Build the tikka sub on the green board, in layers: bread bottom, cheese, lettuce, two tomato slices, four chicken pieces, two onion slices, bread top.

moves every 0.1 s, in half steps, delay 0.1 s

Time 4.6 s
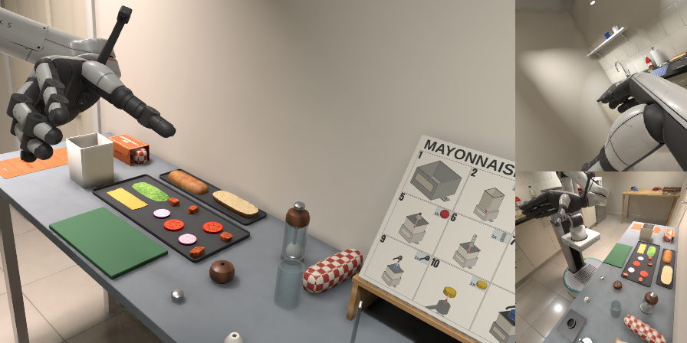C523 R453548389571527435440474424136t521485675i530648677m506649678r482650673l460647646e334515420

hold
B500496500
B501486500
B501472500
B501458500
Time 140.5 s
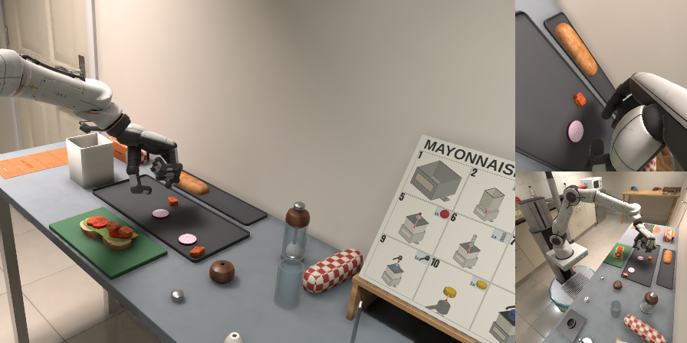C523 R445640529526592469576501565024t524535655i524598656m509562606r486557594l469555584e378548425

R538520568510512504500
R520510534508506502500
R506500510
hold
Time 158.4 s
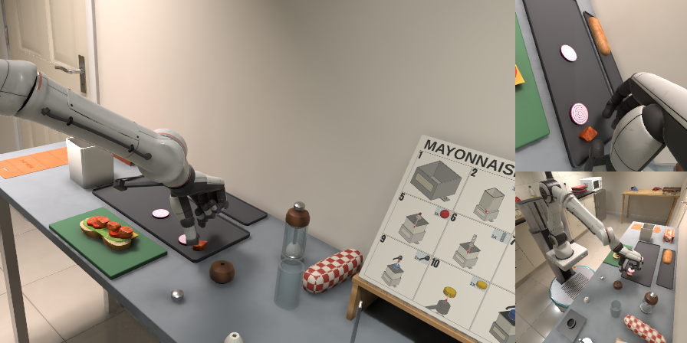C523 R474648489527596499514497599026t523533655i523600657m509562606r486557594l470556585e387538397

R500528498500500502500
R500526498
R500522498
R498518496
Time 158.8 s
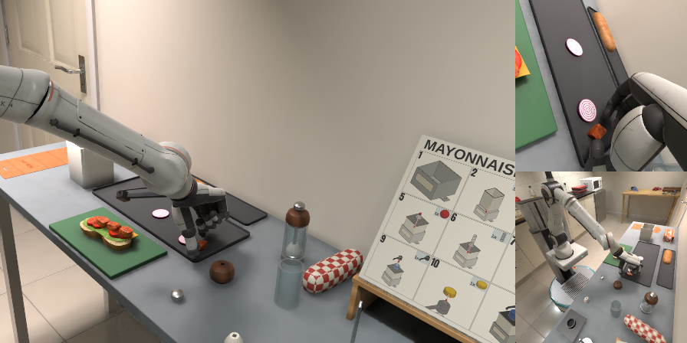C523 R475655489526597499514497599026t523533655i523600657m509562606r486557594l470556585e390539399

R498508498
hold
hold
R498498496500514500500t501503500i500498500
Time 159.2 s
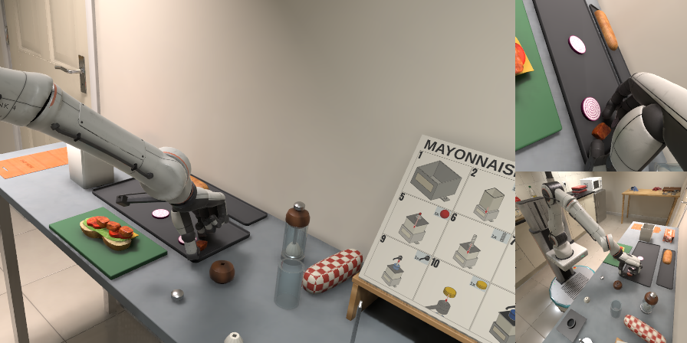C523 R474656489526597499514497599026t523533655i523600656m509562606r486557594l470556585e391540400

R500496494500526500500t501509500i501493500
R498492496500518498500t501513500i501488500
R498490498t501510500i502488500
R498484498t501506500i501495500
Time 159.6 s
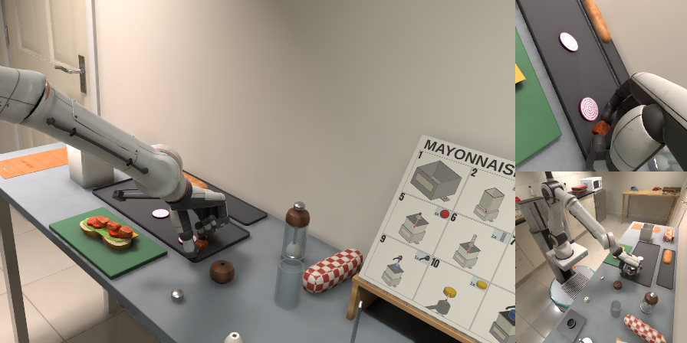C523 R474656489526596496526497597011t524544655i524591657m509561606r486557594l470556585e389539399

R500478498t500504500i500494500
R498470498t500494499i500497499
R494464498t500497498i501493497m500500497r500501497l500500497
R484458500t500500498i501493497m500500496r500500496l500500496
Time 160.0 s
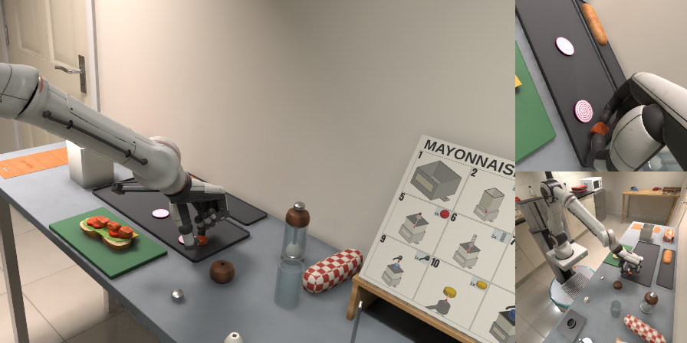C523 R474651489526596496526497597012t524542655i525588658m509561605r486557594l470556585e387538398

R476454500m500500495r500500496
R474452502m500500496r500500496l501501497
R474456502m500501497r500501497l501501497
R480468500m500501498r500501497l500501498
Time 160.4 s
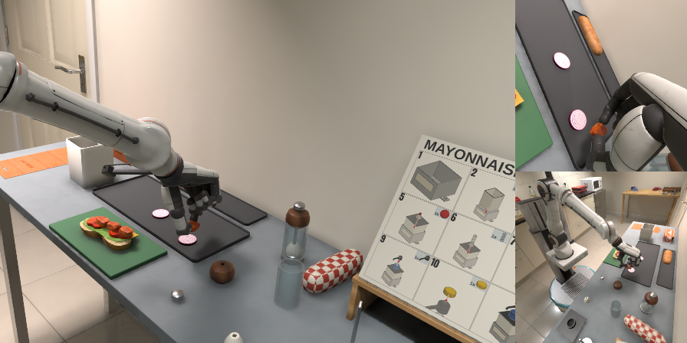C523 R469641490527596496525497597011t524541654i525584656m509561599r486557588l470556580e382536394

R488480500m500501498
Rl500500499
Rt500503499
hold
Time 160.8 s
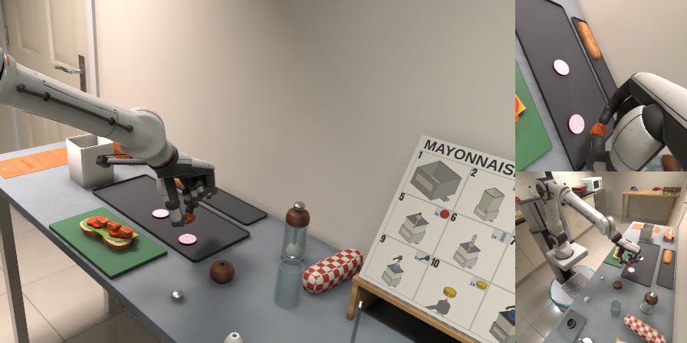C523 R467637490526596496525497597011t524541654i525584656m509563597r486558586l469557578e379535392

hold
R470494502500506500500
R440490506500512500500
R432488508500512500500
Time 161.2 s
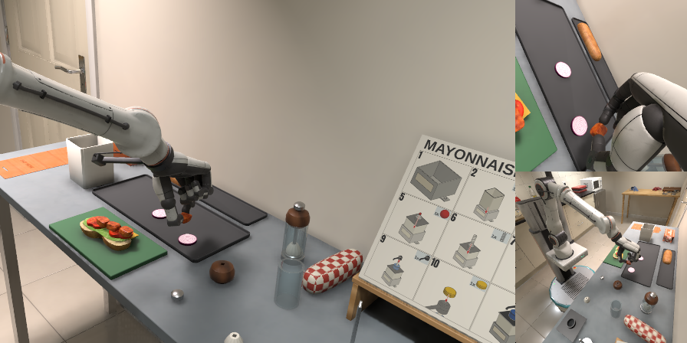C523 R463637490526597495528497596011t524541654i525584656m509563597r486558586l469557578e378535391

R438490508500510500500
R442492508500510500500
R442492508500510500500
R442494508500510500500
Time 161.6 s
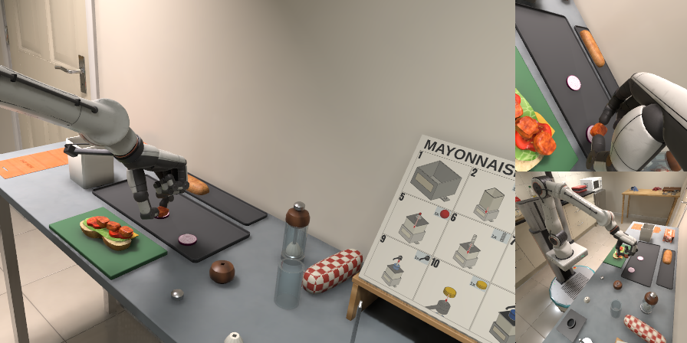C523 R449635493526596494536497593011t524541654i525584656m509563597r486558586l469557578e371534386

R442498506500512500500
R442500508500512500500
R440500508500512502500
R420504512500514502500
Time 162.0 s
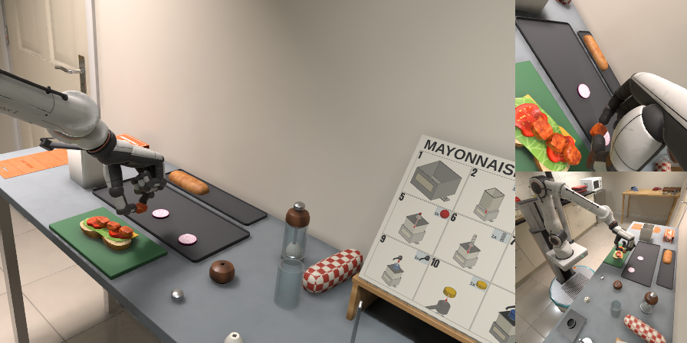C523 R436635495526596492544496590011t524542654i525584656m509563597r486558586l469557578e368533383

R398510513500518500500
R398516513500520500500
R408520513500518500500
R442532508500512502500
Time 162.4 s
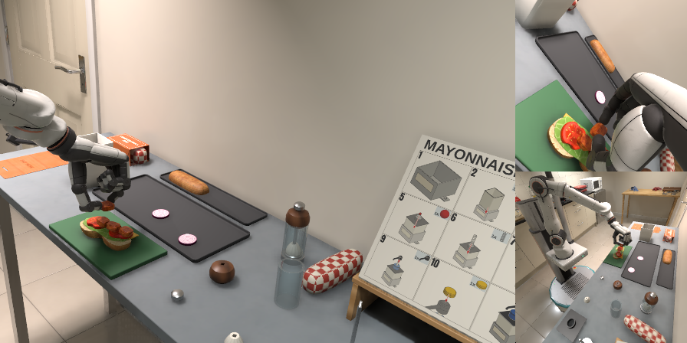C523 R415638498524596488556496583011t524542654i525584656m509563597r486558586l469557578e366533382

R478538502
R498536498
R502526498
R502514498
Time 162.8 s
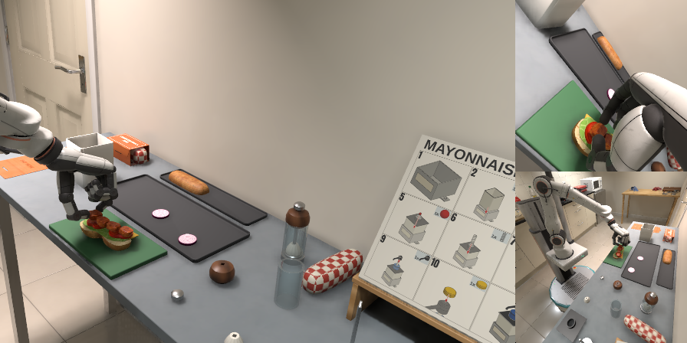C523 R409645499523596487559497581010t524542654i525584656m509563597r486558586l469557578e366534387

R500504498500500500500
hold
hold
hold
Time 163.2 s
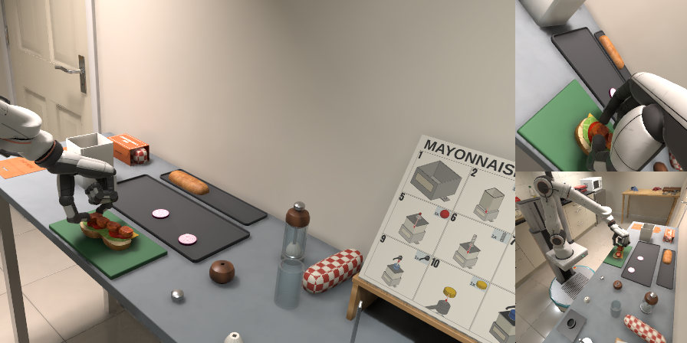C523 R409647499523596487558497581010t524542654i525584656m509563597r486558586l469557578e366534388

Rt500501500i500501500m500500502r500500501l501500501
Rt500496500i499509500m500499505r500500503l501499503
Rt499492501i498514500m500498506r499501505l501498504
Rt499492501i498512500m500499505r499501505l500498504
Rm500501504r500500503l500500503
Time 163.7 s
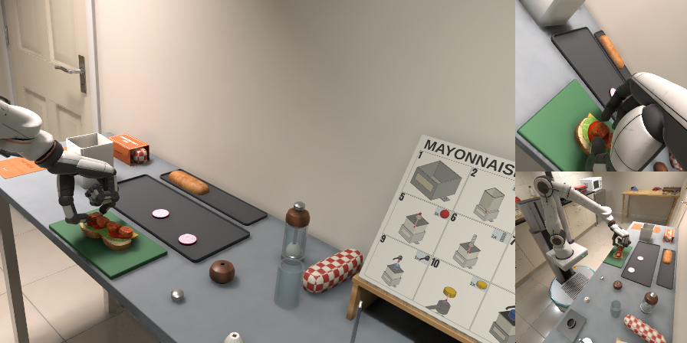C523 R409647499523596487558497581021t523536655i524596656m509561602r486558590l470555582e366534388

Rt500499500r500499502
Rr500499502l500501501
hold
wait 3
R502478498t500498500i500502500
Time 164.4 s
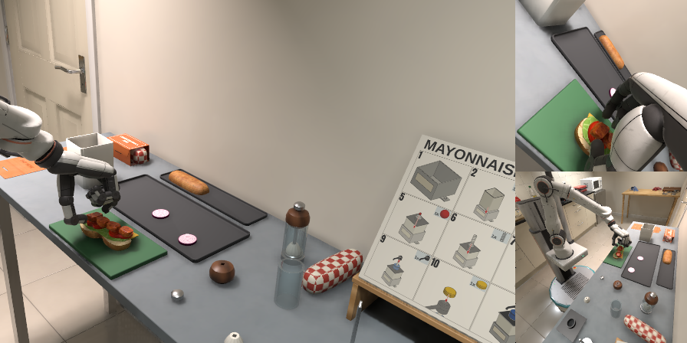C523 R409647499523596487558497581026t523533655i523600657m509562605r486557594l469556584e366534388

R504458498500498500500
R524454496500490504500
R544466496500482506500
R556480496502478508500
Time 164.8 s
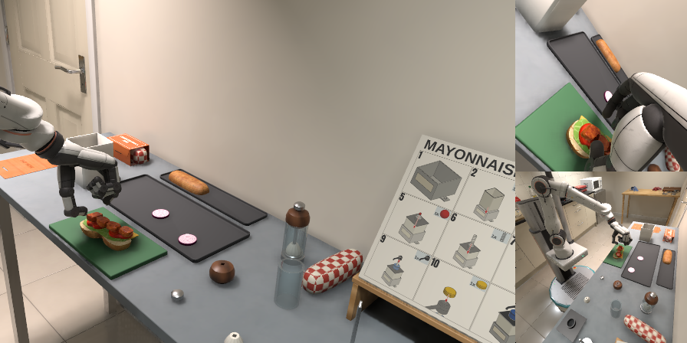C523 R411640498523597488556497583029t523532655i523601657m509562605r486557594l469556584e366533384

R556494496504478508500
R554500496504478506500
R550500496502480506500
R546500496502482506500
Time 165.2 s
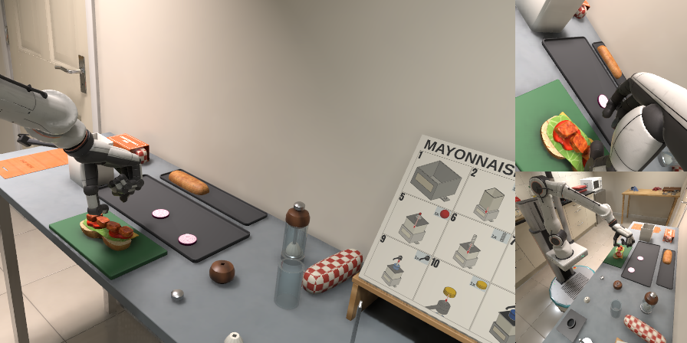C523 R423638498519598493541499591029t523532655i523601657m509562605r486557594l469556584e367533383

R540504496502484506500
R536504498502484504500
R536504498502484504500
R536504496502486504500
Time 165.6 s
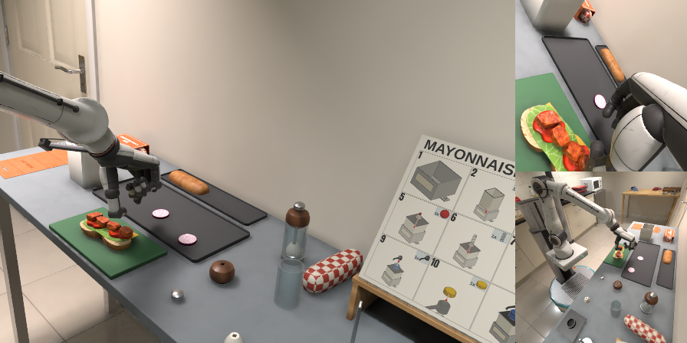C523 R432639498516599496529499596029t523532655i523601657m509562605r486557594l469556584e370534386

R536504498502486504500
R544506498502482506500
R550508498502480508500
R554508498500478508500
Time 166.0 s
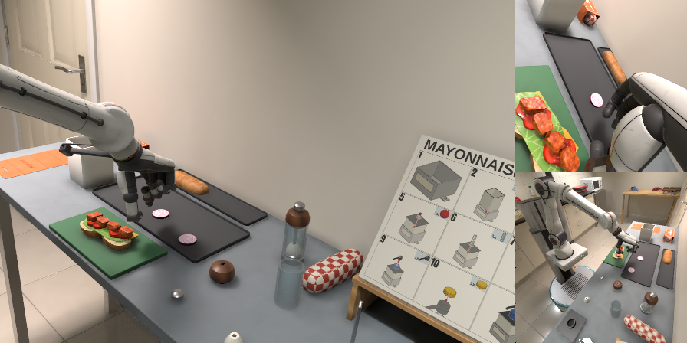C523 R441640498513599498517499598029t523532655i523601657m509562605r486557594l469556584e375535391

R558510496500476506500
R574516496500470508500
R592524499500464512500
R590528499498466512500
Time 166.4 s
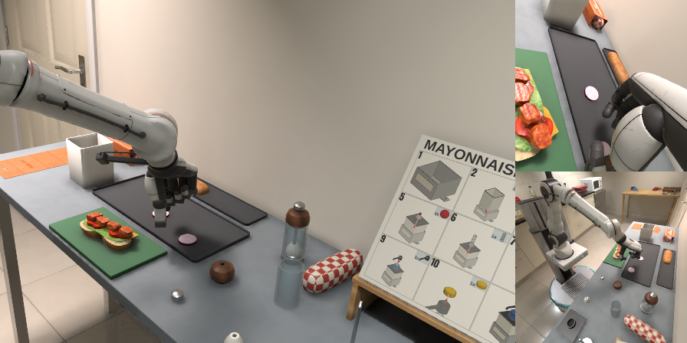C523 R454643498507600500498500600029t523532655i523601657m509562605r486557594l469556584e387539399

R574524496498472510500
R544514496500484504500
hold
R498496498500500500500
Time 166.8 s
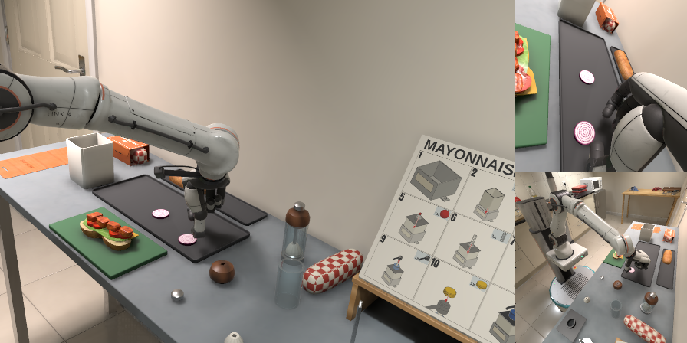C523 R470648498500600500477500597029t523532655i523601657m509562605r486557594l469556584e405549408

hold
hold
hold
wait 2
R498498500
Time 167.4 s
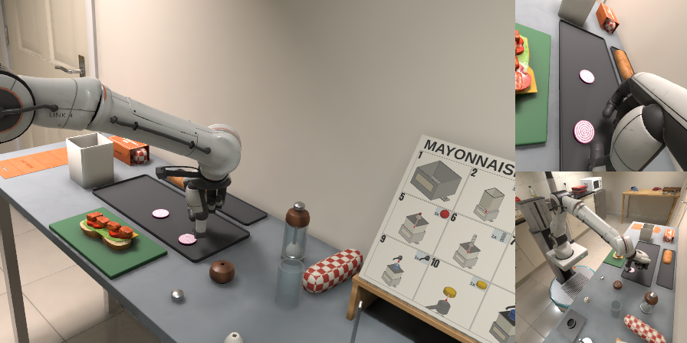C523 R470648498500600500477500597029t523532655i523601657m509562605r486557594l469556584e405549408

hold
hold
hold
R486516492
R474534488502500500500
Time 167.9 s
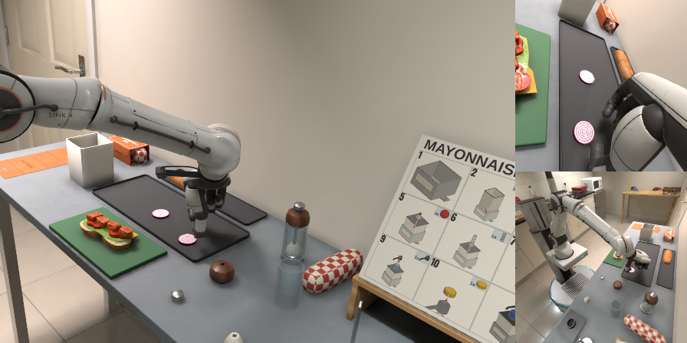C523 R470648498500600500477500597029t523532655i523601657m509562605r486557594l469556584e405549409

R478538492
R490532496
R496524496
R498518496
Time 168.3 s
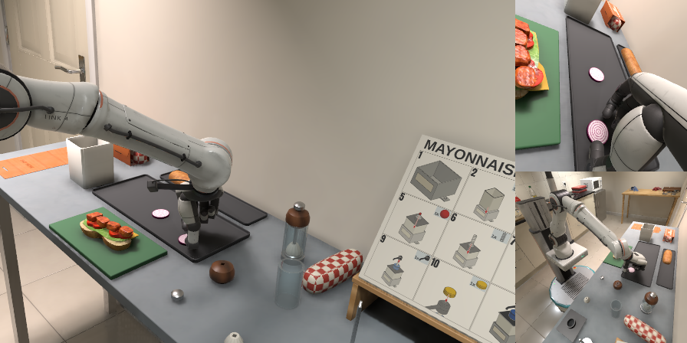C523 R466656497500600500477500597029t523532655i523601657m509562605r486557594l469556584e404548408

hold
R500506496500498500500
hold
hold
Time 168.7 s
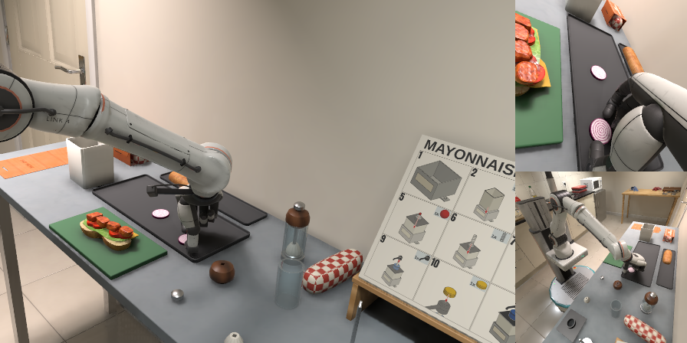C523 R466657497500600501477499597029t523532655i523601656m509562605r486557594l469556584e405549409

R500506498t501506500i500497501
R502508498t501508500i500495501
hold
Ri500496501
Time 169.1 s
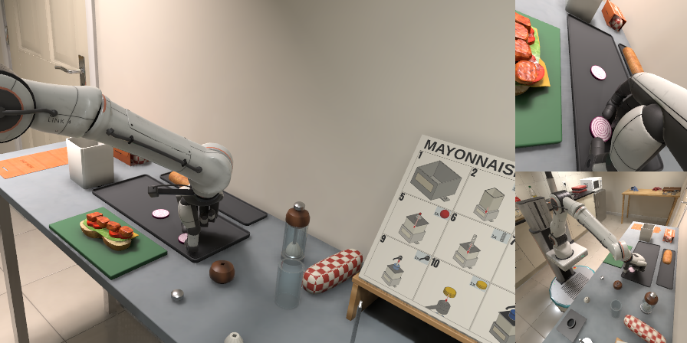C523 R466657497500600501476499597021t524537654i524598655m509562605r486557594l469556584e405549409

Ri500496501
Rt500502500
Rt500503500i500496501
Rt499501499i500498500
Rt500507498i501493498m500500496r500500497l501500498
Rt501512496i502487496r500500496l501501496
R500506496t501514495i502486495m500500495r500500496
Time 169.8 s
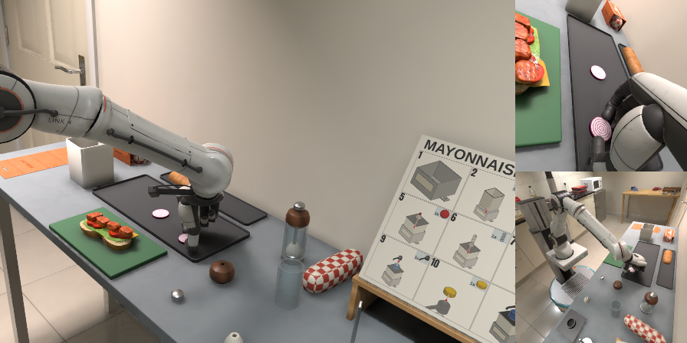C523 R466657497500600501476499597018t524540654i524595655m509562604r486557593l469556584e405549409

Ri502488496m500500495r500500496l501501496
Rt501512496m500500496r500500496l501501497
R498500498t501509498i501492498m500500496r500501496l501501497
R498490496t501506499i501494499m500500496r500501496l500501497
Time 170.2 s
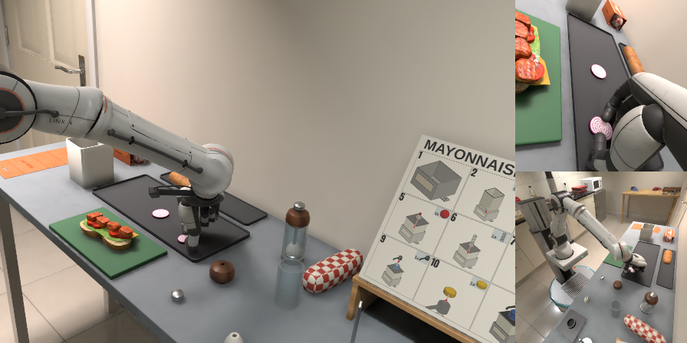C523 R466658497500600501476499597009t524545652i525589654m509562597r486557587l470557578e405549409

R498478496t501504499i501495500m500500496r500501496l500501497
R496462498t501503499m500500496r500501496l500501497
R490448496500502500500i500497500m500501496r500501496l500501497
R478438494500504500500t500502500i500498500r499501497
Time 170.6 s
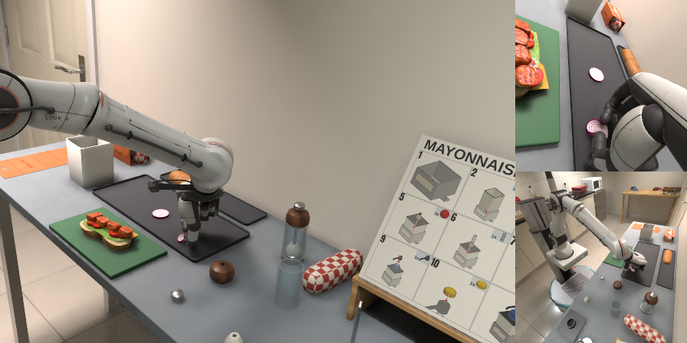C523 R466653497500600501476499597006t525547653i526587655m509562592r486559582l469559574e404548408

R464438490500506498500i500500501m500501499r499502499
R436454484500510500500t499499502i499501502m500499516r500498514l501496512
R412470477500514500500t500499501i500500501m500499515r500498513l501496511
R398484475500516500500t500499501i500500501m500500507r500499506l500499505
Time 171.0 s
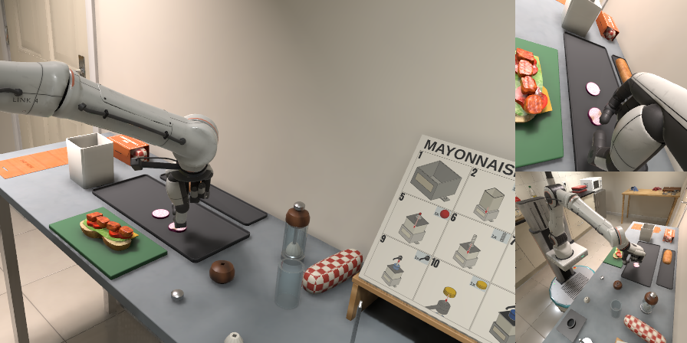C523 R457641495500600501482499598004t525548653i525586656m509562594r486558584l469558576e394541401

R402490475500514500500m500500503r500500503l500500503
R440496482498508502500r500500502
R482498492l501500502
R500500500
